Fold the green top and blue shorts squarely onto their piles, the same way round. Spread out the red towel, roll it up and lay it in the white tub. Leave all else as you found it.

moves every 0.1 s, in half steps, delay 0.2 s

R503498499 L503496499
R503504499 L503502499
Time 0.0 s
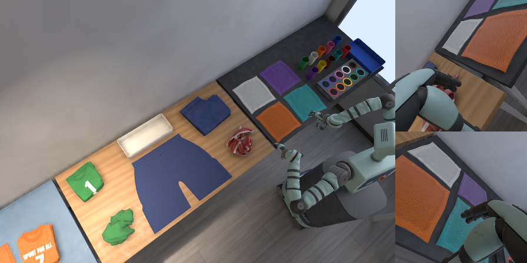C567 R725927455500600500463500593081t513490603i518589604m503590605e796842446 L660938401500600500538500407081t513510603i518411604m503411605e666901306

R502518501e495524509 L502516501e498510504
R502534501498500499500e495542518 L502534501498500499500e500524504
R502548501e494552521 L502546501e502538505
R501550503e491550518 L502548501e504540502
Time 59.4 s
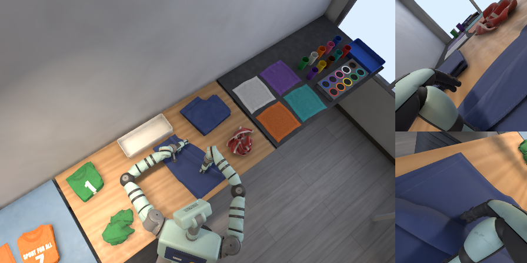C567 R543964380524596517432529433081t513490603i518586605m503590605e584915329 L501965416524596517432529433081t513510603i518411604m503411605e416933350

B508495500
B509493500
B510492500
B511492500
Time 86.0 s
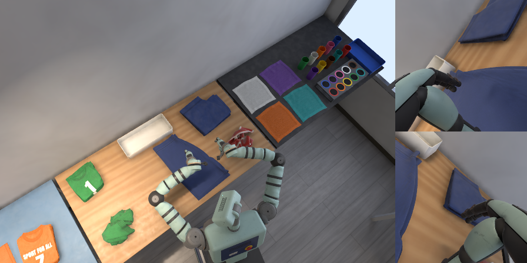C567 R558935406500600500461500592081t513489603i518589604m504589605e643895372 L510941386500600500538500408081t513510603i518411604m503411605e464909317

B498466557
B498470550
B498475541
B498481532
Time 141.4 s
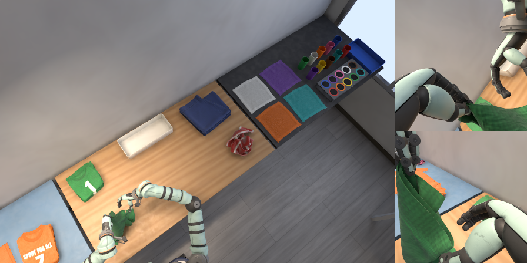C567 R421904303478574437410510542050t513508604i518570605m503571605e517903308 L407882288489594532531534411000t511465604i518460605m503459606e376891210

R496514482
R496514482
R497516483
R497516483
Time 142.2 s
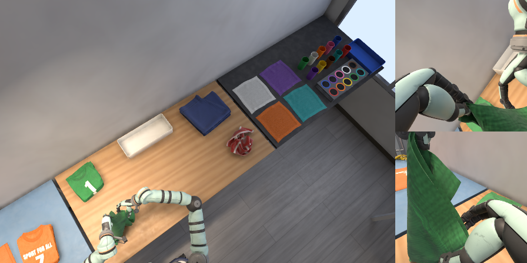C567 R419912297478574437410509542050t513508604i518570605m503571605e518907309 L407882288489594532531534411000t511465604i518460605m503459606e376891210

hold
hold
hold
Rt500504500i500496500m500497500
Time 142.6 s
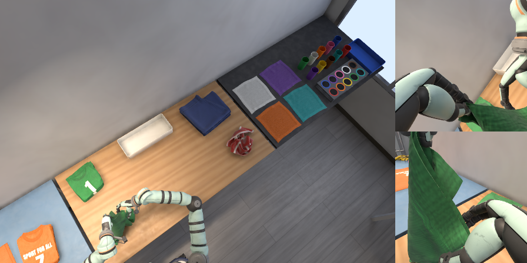C567 R418912296478574437410508542050t513508604i518570605m503571605e518907309 L407882288489594532531534411000t511465604i518460605m503459606e376891210

Rt500506500i500494500m500495500
Rm500495500
Rt500505500i500495500m500495500
Rt500504500i500495500m500495500
Rt500504500m500495500
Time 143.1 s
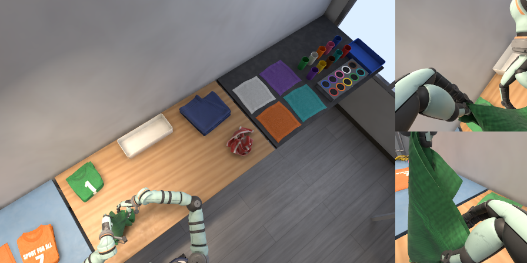C567 R418912296478574437410508542041t513512605i518565605m503567605e518907309 L407882288489594532531534411000t511465604i518460605m503459606e376891210

Rt500504500i500496500m500495500
Rt500504500i500496500m500495500
Rt500504500i500496500m500495500
Rt500504500i500496500m500495500
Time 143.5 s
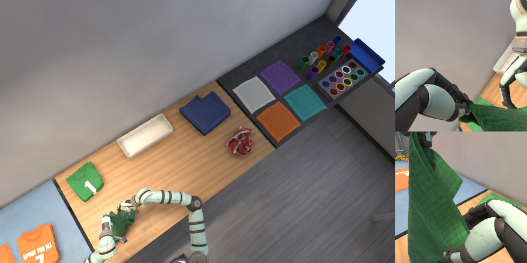C567 R418912296478574437410508542031t513517605i518560605m503561605e518907309 L407882288489594532531534411000t511465604i518460605m503459606e376891210

Rt499504500i500496500m500495500
Rt499505500i500496500m500495500
Rt500505500i500496500m500495500
Rt500505500i500496500m500495500
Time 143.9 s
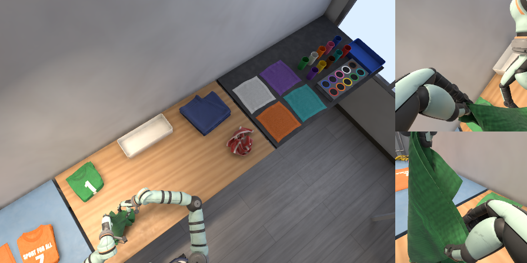C567 R418912296478574437410508542021t513521605i518555605m503555605e518907309 L407882288489594532531534411000t511465604i518460605m503459606e376891210

Rt500505500i500496500m500495500
Rt500505500i500495500m500495500
Rt500505500i500495500m500494500
Rt500505500i500495500m500494500
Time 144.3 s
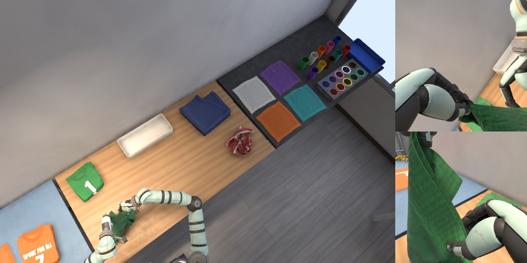C567 R418912296478574437410508542009t513528605i518550605m503548606e518907309 L407882288489594532531534411000t511465604i518460605m503459606e376891210

Rt500505500i500495500m500494500
Rt500505500i500495500m500494500
Rt500507499i500494499m500495499
Rt500507499i500493498
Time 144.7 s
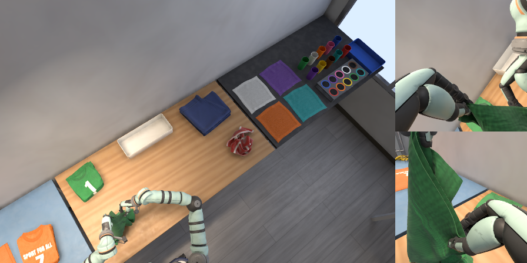C567 R418912296478574437410508542000t513531605i518546606m503543606e518907309 L407882288489594532531534411000t511465604i518460605m503459606e376891210

Rt501515495i499491497m501494497
Rt503529487i498483492m502489494
Rt505540477i497475486m502485491
Rt506541475i497474485m502484490
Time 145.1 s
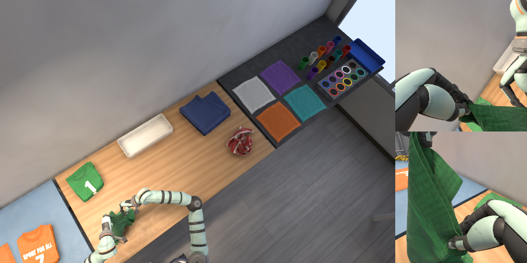C567 R418912296478574437410508542000t512531606i518543606m503541607e518907309 L407882288489594532531534411000t511465604i518460605m503459605e376891210

Rt506539476m503486491 Li496524485
hold
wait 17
R506480501508500502500 L500492496500502500500
R513460505516502504500 L498486495
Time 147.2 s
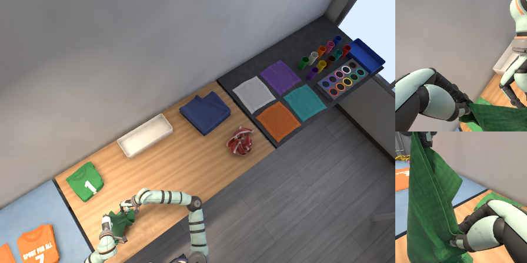C567 R418912296478574437410508542000t512534605i518541605m503539606e518907309 L407882288489594532531534411000t511464604i518460605m503459606e376891210

R517454506519504503500 L497484492500502500500
R517454506519504503500 L500484491
R514454507519502503500 L499486493500502500500
R514454507521502504500 L496486494
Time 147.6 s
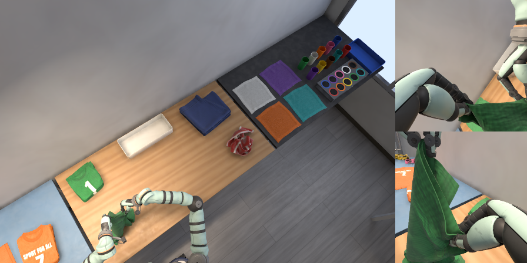C567 R421906298475580445410503544000t512534605i518541605m503539606e520903308 L407880287489594532530534411000t511464604i518460605m503459606e376891210

R514454507521502504500 L496486494502502501500
R514454507518504505500 L499486493502504501500
R514456507518504505500 L499486493
R515456505519502503500 L496486494500502500500
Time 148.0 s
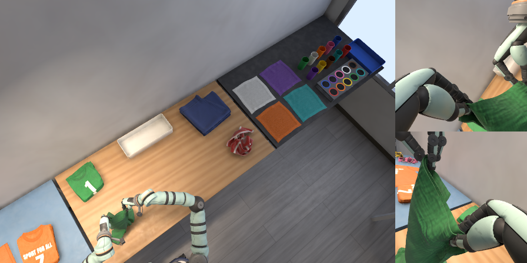C567 R424897301472586458411494545000t513534605i518541605m503539606e521897307 L406878287490594533529534411000t511464604i518460605m503459606e376890209

R517456506521502504500 L496486494500502500500
R514454507521504504500 L498484495500502500500
R508452502520508505500 L499484493502504501500e501508507
R504450497519510507500 L500484491
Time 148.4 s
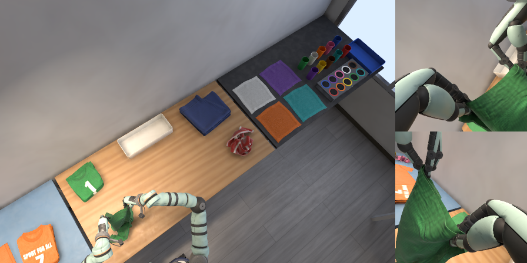C567 R427888303469590471412484546000t512534605i518541605m503539606e523893305 L405875286490594533527534410000t511464604i518460605m503459606e376889208

R502450496519512507500 L499484493504502502500
R502450496521512508500 L500482491504504502500
R503450495521512508500 L500482491504504502500
R502448496520512510500 L499482493504502500500
